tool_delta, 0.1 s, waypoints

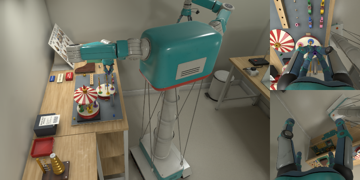R 415 630 1581, 0 100 0, -91 0 -42, 126, tips 0 -73 123, 72 0 123, 0 72 123, -72 0 123. L -179 841 1189, 0 100 1, 58 -1 82, 7, tips 0 10 123, 10 0 123, 0 -11 123, -12 0 123. Base. Camera 1010, 1 65 76, 100 -2 0

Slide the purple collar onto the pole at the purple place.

R500501500500500500500m500500500r500500500 L443465474501500501493t500495497i492500497m500509495r509500495 B500500500
